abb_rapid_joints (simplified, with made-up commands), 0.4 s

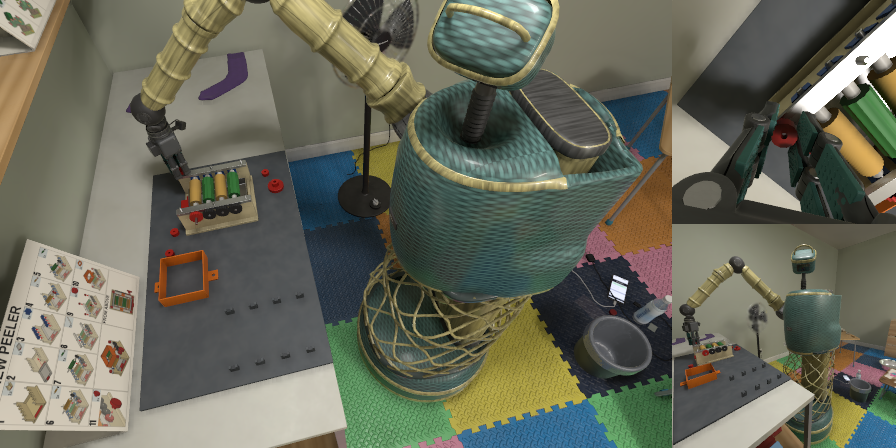R joints 139 12 -8 94 -4 -44 139, 783 -396 131, 0 1 -100, -51 86 0, 22. Torso joints 553. Base. Camera 434 569 1012, -9 -58 -81, -98 20 -4
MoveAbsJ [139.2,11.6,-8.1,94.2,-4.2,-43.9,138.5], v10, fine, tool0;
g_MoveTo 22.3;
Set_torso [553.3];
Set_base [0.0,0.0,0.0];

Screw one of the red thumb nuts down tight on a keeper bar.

MoveAbsJ [139.6,14.6,-5.1,94.0,-10.5,-44.8,126.2], v30, fine, tool0;
g_MoveTo 32.4;
